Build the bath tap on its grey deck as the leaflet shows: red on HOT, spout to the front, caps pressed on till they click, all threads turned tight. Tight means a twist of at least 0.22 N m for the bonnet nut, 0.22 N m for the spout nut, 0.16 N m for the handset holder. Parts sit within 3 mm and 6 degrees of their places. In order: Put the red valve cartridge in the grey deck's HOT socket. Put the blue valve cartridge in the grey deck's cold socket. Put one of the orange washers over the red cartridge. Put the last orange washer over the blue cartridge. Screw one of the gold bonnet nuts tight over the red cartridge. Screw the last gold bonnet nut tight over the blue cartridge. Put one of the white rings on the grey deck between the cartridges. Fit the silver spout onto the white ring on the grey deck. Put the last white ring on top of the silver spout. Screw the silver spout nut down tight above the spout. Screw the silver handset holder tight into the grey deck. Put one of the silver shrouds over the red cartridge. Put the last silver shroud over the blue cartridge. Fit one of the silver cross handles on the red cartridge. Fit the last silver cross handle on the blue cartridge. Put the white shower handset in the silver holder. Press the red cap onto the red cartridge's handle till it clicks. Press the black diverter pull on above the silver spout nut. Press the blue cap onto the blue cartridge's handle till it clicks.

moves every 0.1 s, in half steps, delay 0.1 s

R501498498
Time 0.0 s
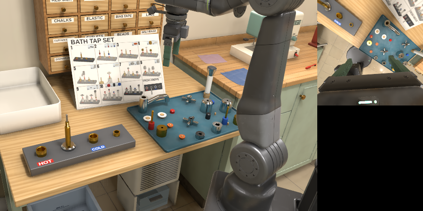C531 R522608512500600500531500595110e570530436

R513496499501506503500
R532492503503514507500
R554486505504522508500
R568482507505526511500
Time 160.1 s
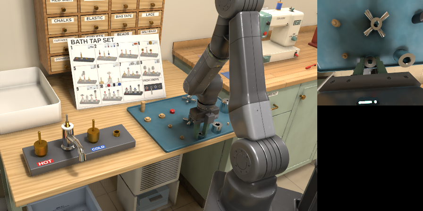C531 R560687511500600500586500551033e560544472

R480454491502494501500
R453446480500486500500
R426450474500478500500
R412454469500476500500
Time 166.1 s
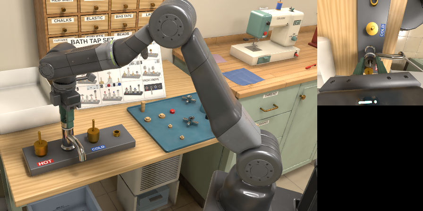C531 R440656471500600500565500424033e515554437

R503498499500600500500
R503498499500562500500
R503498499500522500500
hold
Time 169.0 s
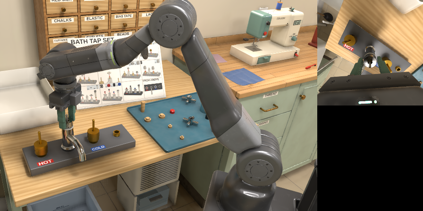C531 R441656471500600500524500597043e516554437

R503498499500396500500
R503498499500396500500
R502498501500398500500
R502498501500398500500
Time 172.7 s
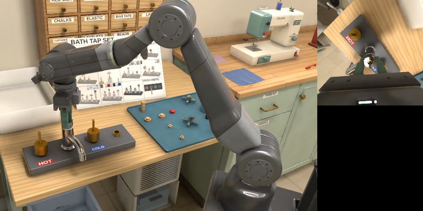C531 R440656471500600500501500600033e516554437

R504498498500604500500
R504498498500602500500
R504498498500602500500
R504498498500602500500
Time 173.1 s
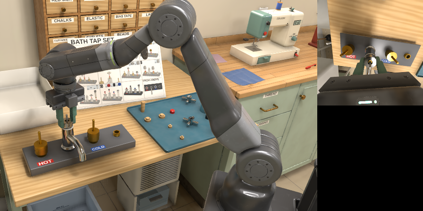C531 R440656471500600500578500563033e515554437

R504498498500602500500
R504498498500604500500
R504498498500604500500
R503498499500602500500
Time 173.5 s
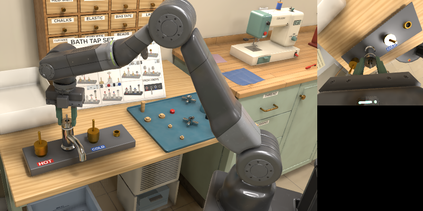C531 R440656471500600500599500489033e515554437

R503498499500602500500
R501498498500604500500
R501498498499604502500
R501498498499602502500
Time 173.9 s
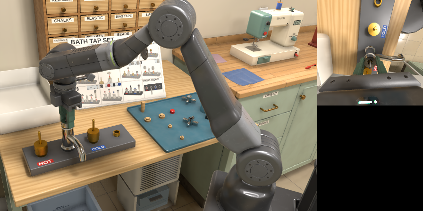C531 R441656471500600500563500422033e515554437

R501498498500594500500
R501498498500560500500
hold
hold
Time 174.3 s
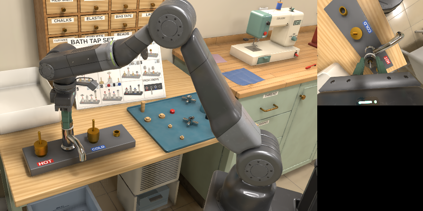C531 R441656471500600500506500400033e515554437

hold
R503498499500500500510
hold
hold
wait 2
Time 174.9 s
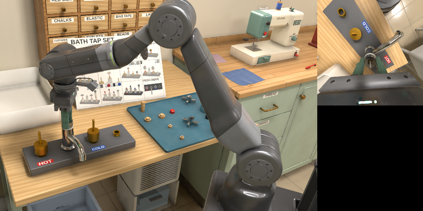C531 R441656471500600500502500400042e515554437

hold
R500498500500476500500
R500498500500436500500
R503498499500408500500
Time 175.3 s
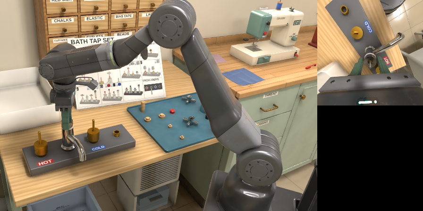C531 R441656471500600500509500400043e515554437

R503498499499398502500
R503498499499396502500
R503500499500396500500
R501500498500398500500
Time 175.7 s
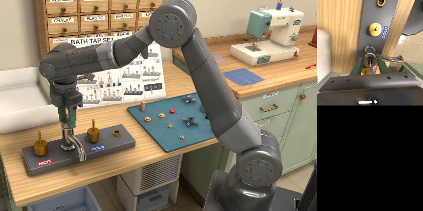C531 R441656471500600500581500441043e516554437

R500498500500398500500
R502498501500398500500
R503498499500398500500
R503498499500398500500
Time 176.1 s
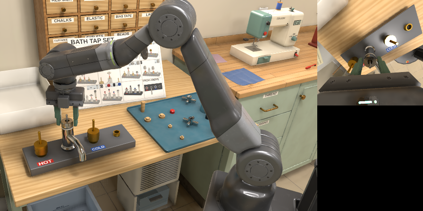C531 R441656471500600500599500515043e515554437

R501498498500396500500
R501498498500396500500
R503500499500398500500
R502500501502398501500
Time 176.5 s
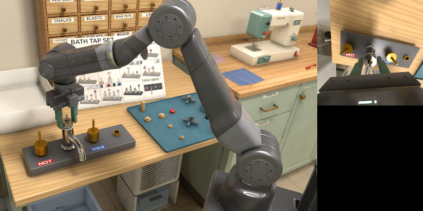C531 R441656471500600500567500574043e515554437

R502498501502398501500
R501498498500398500500
R501498498500396500500
R503498499500396500500
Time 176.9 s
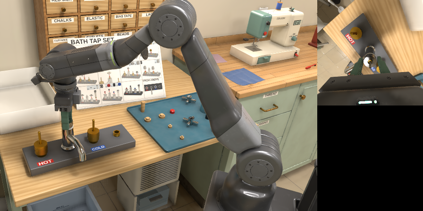C531 R441656471500600500485500599043e515554437

R503498499500398500500
R502498501500398500500
R502500501500398500500
R503500499500398500500
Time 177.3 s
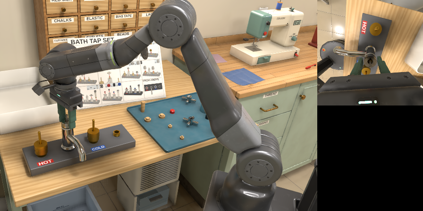C531 R441656471500600500420500559043e515554437

R501498498500398500500
R501498498502396501500
R503498499502396501500
R503498499500398500500
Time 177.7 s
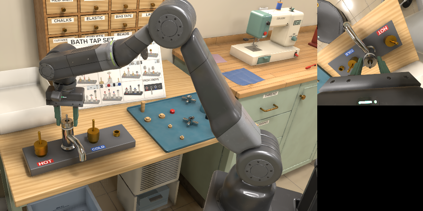C531 R441656471500600500401500485043e515554437

R502498501500398500500
R500500500500420500500
R501498498500462500500
hold
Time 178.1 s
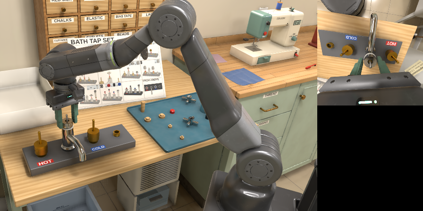C531 R441656471500600500430500428043e515554437

R503498499
hold
R502498501500500500460
R502498501500500500460
R503500499500500500460
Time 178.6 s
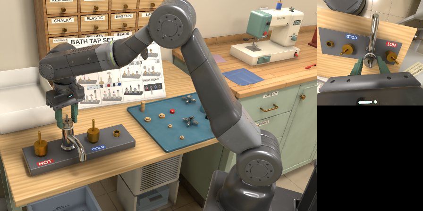C531 R441656471500600500431500428039e515554437

R503500499500500500467
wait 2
R503500499500524500500
R503500499500566500500
R503500499500594500500
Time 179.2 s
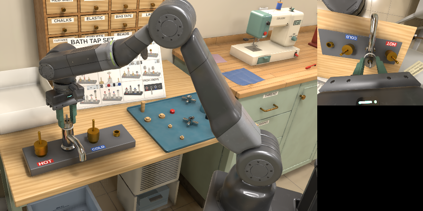C531 R440656471500600500429500429033e515554437

R503500499500602500500
R503500499500602500500
R503500499500602500500
R503500499500604500500
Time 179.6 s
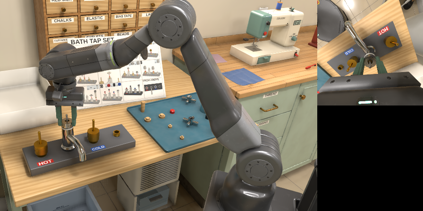C531 R440656471500600500400500501033e515554437

R503500499500604500500
R503500499500602500500
R503500499500602500500
R503500499500604500500
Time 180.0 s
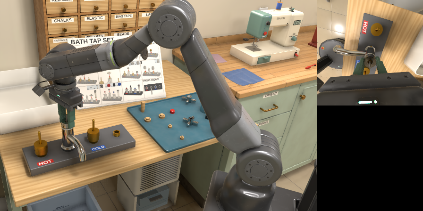C531 R440656471500600500430500571033e515554437

R503500499500604500500
R503500499500602500500
R503500499500602500500
R503500499500604500500
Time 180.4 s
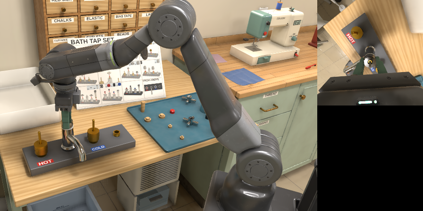C531 R440656471500600500501500600033e515554437

R503500499500604500500
R503500499500602500500
R503500499500602500500
R503500499500604500500
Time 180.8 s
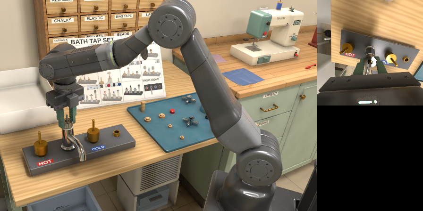C531 R440656471500600500571500570033e515554437

R503500499500604500500
R503500499500602500500
R503500499500602500500
R503500499500602500500
